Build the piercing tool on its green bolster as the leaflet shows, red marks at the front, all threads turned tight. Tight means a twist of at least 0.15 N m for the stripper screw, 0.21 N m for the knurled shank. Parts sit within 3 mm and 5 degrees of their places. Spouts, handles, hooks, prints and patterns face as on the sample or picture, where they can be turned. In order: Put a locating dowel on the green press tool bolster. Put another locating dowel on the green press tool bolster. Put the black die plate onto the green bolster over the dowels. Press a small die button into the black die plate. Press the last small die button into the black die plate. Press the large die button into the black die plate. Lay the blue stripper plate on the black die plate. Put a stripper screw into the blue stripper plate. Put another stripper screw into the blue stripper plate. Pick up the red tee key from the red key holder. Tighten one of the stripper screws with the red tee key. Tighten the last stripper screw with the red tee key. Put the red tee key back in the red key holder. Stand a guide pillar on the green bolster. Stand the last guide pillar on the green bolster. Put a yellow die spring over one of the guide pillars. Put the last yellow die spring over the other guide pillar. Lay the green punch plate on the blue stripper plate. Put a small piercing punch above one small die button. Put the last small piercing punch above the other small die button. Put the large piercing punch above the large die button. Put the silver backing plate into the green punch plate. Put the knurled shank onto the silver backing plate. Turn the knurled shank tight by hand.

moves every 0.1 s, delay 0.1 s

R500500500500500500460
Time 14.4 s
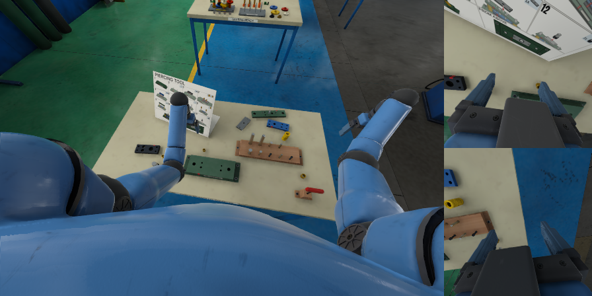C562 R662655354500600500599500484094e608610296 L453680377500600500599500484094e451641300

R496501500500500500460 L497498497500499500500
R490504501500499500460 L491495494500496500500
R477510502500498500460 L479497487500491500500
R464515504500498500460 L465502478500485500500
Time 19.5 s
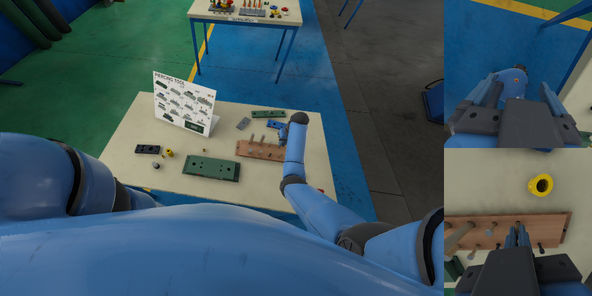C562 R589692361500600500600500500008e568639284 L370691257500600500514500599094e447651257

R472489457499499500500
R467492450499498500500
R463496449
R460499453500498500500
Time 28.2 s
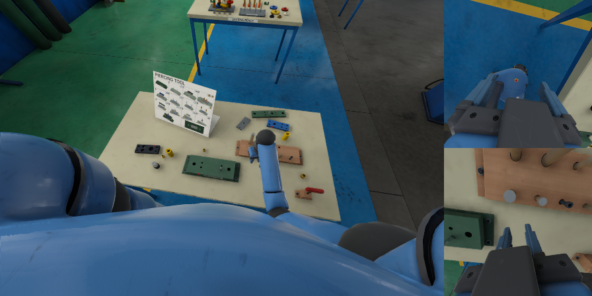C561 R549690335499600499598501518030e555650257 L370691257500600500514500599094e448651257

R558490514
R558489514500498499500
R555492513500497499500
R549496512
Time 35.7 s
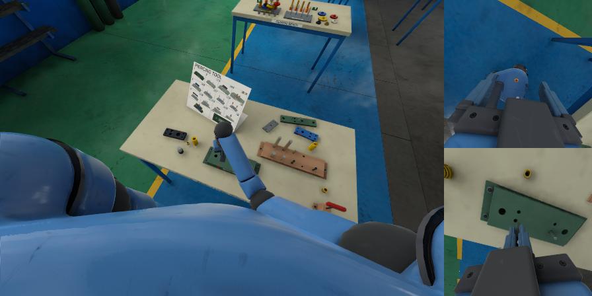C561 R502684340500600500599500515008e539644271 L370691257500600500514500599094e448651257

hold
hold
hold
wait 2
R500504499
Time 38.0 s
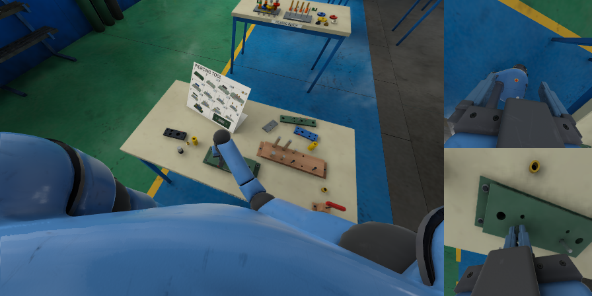C561 R500697340500600501599500515008e540645271 L370691257500600500514500599094e447651258

hold
hold
R501515499
R501517499
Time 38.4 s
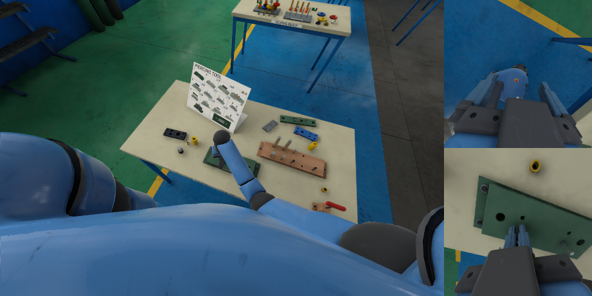C561 R500698340500600501599500515008e540645271 L370691257500600500514500599094e447651258

hold
hold
hold
R501511498
R501505498
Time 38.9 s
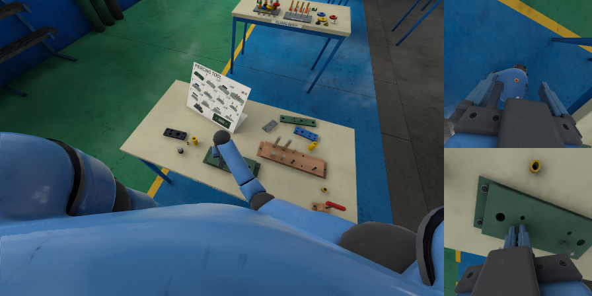C561 R500698340500600501599500515008e540645271 L370691257500600500514500599094e447651258

R501502498
R500499498
R500498498
R500497499
hold
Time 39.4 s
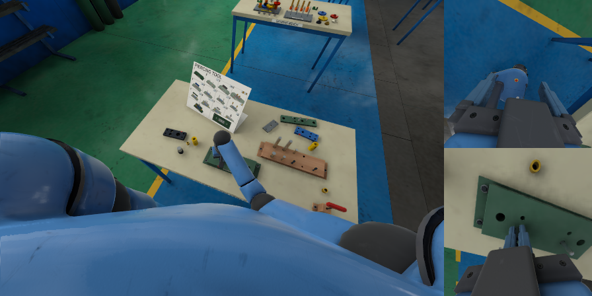C562 R500697338500600501599500515008e540645268 L370691256500600500514500599094e447651256

hold
R500498498499500500510
R500499498
hold
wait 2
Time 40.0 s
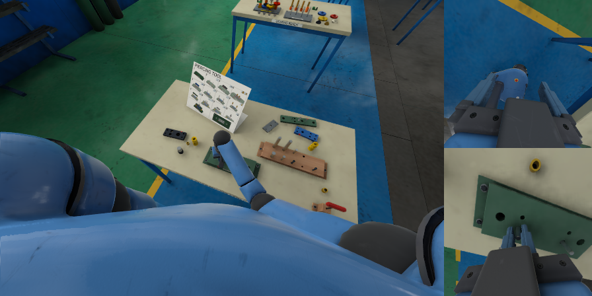C562 R500697338500600500599500515018e540645269 L370691257500600500514500599094e447651257

hold
hold
hold
hold
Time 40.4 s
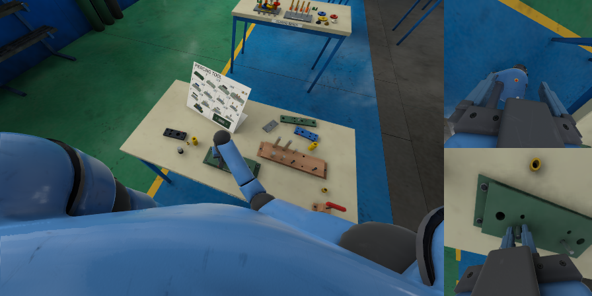C561 R500697338500600500599500515018e540645269 L370691257500600500514500599094e448651257

hold
R501496500 L503500507500500500482
R500490500 L507500517
R500481500 L513501532500501500500
R503473500500501500500 L518501545
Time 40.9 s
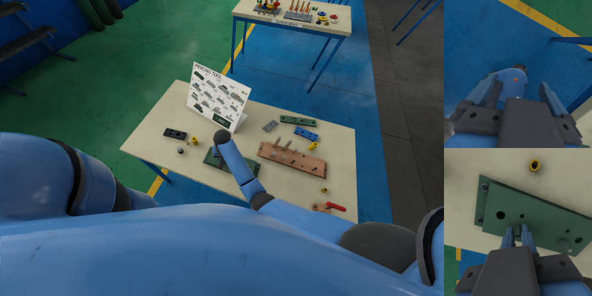C561 R501695338500600500599500515018e540645270 L372691260500600500514500599094e449651257

R519470499500506500500 L522502552500502500500
R537472498500511500500 L523502556501502500500
R552484497500514500500 L524501557501502500500
R561497496499516499500 L524501558
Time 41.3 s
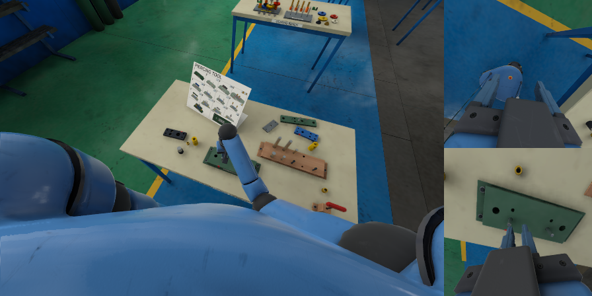C562 R509683338499600500600501507018e543646268 L380692282500600499516501599076e453651256

R564507496499518499500 L523502558501501500500
R563510496500518500500 L523502559501502500500
R562510494500518500500 L523502558
R563510492500518499500 L523502559501502500500
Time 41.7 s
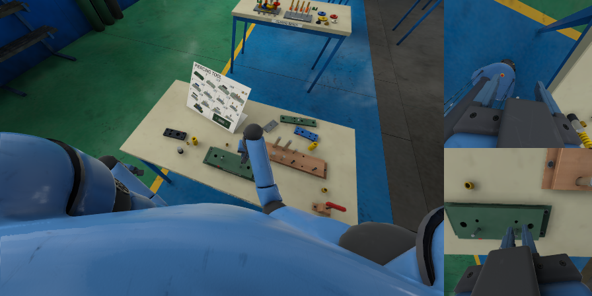C561 R535684337499600500598501481018e552649262 L390693307500600499519501598076e449651257

R563508489500518499500 L523502558
R563506487500519499500 L523502558501501499500
R563504484500519499500 L523502558501502499500
R563502483500519499500 L523503559501502500500
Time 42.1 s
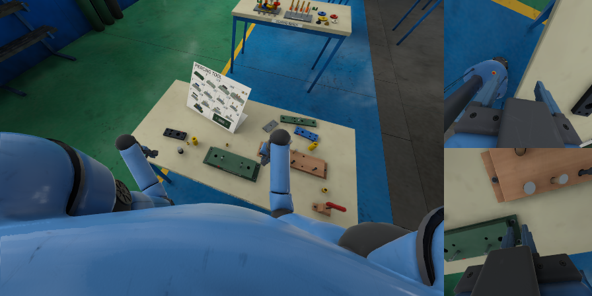C561 R563687332499600500589501455018e558650256 L400694333500600499521501598076e443650267

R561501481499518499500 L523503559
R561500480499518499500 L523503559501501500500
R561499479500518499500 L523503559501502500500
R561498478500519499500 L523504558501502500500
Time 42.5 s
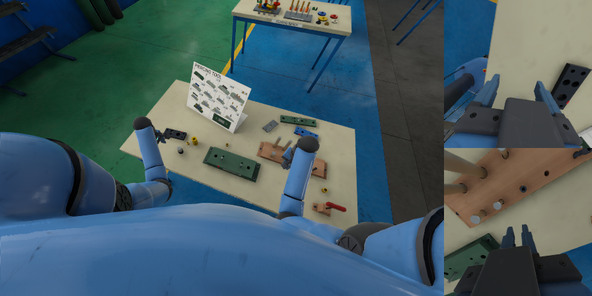C561 R590687324499600500573500432018e562650253 L411695358500600499523501597076e439646284

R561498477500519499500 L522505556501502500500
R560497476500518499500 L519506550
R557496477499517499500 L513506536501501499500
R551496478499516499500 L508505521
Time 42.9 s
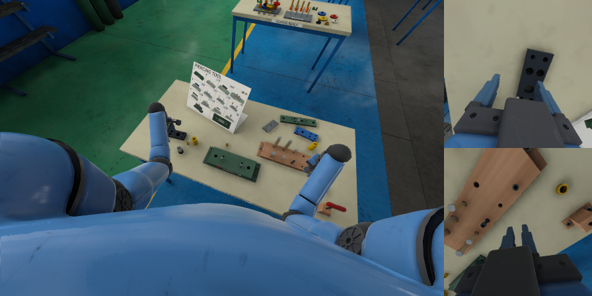C562 R616686314499600501552501414018e568649254 L420698382499600499526501597076e439637304

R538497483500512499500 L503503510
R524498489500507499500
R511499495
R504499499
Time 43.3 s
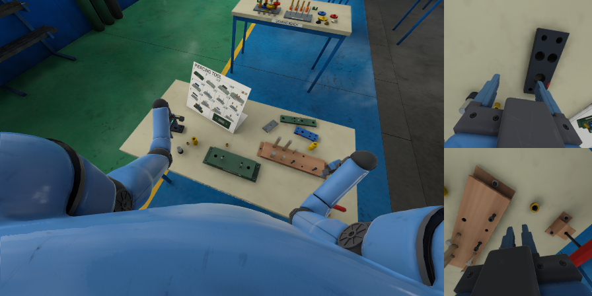C562 R633685307500600500535500406018e575648256 L422699388500600500526500597076e438633310

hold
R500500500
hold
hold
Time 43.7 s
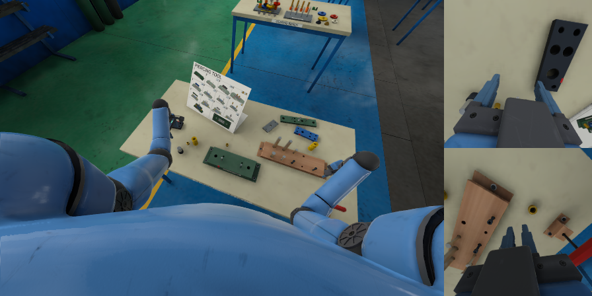C562 R634685307500600500535500406018e576648256 L422700388500600500526500597076e439634309

L502492501
L504485503
L505482504
L505484503500499500500
